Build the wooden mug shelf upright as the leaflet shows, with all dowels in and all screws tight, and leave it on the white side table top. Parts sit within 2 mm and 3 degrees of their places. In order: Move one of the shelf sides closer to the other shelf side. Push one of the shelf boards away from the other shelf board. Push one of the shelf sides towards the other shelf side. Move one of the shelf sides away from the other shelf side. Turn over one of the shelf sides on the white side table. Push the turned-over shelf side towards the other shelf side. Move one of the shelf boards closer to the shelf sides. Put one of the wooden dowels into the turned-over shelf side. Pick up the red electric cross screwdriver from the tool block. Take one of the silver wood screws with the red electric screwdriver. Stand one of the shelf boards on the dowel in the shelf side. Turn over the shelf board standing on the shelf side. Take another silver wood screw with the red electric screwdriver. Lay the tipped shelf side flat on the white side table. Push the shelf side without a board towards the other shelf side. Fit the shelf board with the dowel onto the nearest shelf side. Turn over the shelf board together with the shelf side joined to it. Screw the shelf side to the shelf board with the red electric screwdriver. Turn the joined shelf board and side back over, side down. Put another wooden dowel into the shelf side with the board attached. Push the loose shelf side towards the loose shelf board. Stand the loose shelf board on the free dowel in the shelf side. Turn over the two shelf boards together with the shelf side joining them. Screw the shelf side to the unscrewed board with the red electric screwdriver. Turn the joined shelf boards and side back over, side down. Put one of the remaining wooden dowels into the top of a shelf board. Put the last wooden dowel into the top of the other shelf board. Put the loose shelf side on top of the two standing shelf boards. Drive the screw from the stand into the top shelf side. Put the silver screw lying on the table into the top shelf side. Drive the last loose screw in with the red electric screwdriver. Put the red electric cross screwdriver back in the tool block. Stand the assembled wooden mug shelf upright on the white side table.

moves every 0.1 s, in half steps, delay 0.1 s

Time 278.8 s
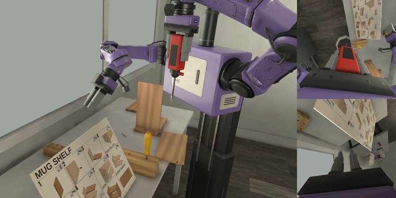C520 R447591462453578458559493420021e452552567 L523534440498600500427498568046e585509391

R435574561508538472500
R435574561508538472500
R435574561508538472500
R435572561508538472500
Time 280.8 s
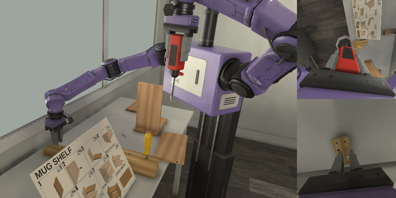C520 R402655503501600500468500405021e456574562 L522534440498600500427499568046e585509391

hold
hold
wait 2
R499500497
hold
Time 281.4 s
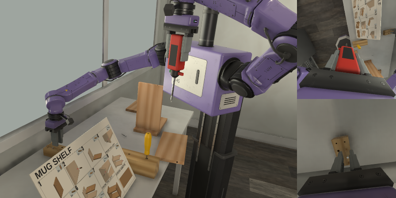C520 R402655503500600500468500405021e456575562 L522534440498600500427499568046e585509391

hold
hold
hold
R502518501
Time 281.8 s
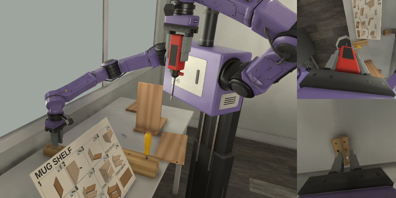C520 R402656503500600500468500405021e456575562 L522534440498600500427499568046e585509391

R503534502
R502546504500498500500
R503542502
R501528503
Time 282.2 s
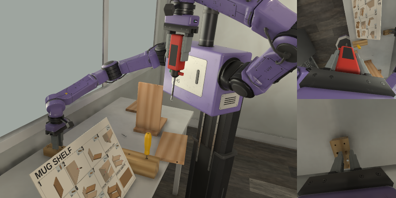C520 R403661503500600500468500405021e457577561 L522534440498600500427499568046e585509391

R502514501
hold
hold
R500500500
hold
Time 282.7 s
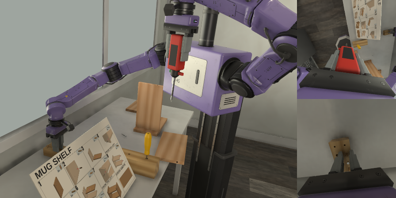C520 R403663503500600500468500405021e457578559 L522534440498600500427499568046e585509391

R500500500500500500479
hold
hold
hold
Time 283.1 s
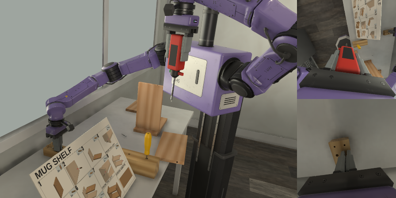C520 R403663503500600500468500405006e457578559 L522534440498600500427499568046e585509391

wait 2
R500458500
R500416504
R506382518
R516376535498502499500
R524378552e500446592
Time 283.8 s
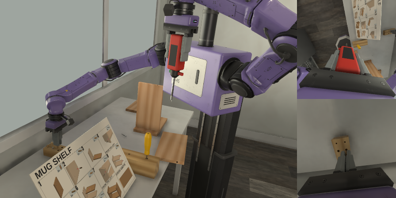C520 R402654504499600500469500405006e456573564 L522534440498600501427499568046e585509391

R530384565e509450597
R533386569
R533388572
R534386570
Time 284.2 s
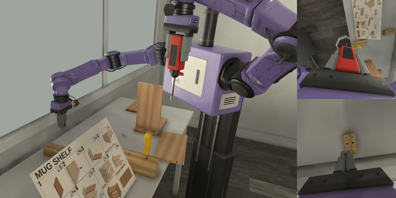C520 R407635513499600499468499405006e457565579 L522534440498600501427499568046e585509391

R536386571
R535388573
R533394569
R525424551
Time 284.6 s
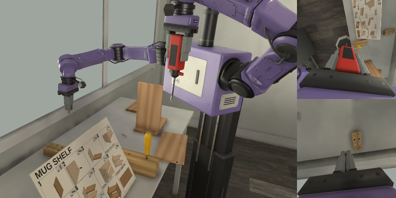C520 R412617524499600499468499405006e461556593 L522534440498600501427499568046e585509391

R516456528
hold
hold
hold
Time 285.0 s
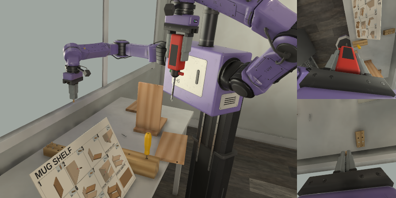C520 R415607530500600499468499405006e464553598 L523534440498600500427499568046e585509391

hold
B497500497
B490500486
B480500473
